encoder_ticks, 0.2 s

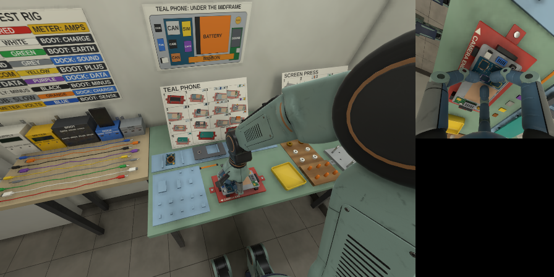R joints -3 5 129 -3 36 5, 329 16 824, -2 -2 -100, 100 0 -2, 21, tips 0 -18 133, 16 9 133, -17 9 133. Torso joints 145. Base. Head -14 46. Camera 62 190 1396, 68 -17 -72, -25 -97 0
2011,2108,3512,2018,2457,2109,21,0,-18,133,16,9,133,-17,9,133,145,0,0,2048,1886,2568

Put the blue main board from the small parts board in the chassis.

2010,2094,3507,2019,2476,2108,21,0,-18,133,16,10,133,-17,9,133,145,0,0,2048,1886,2568
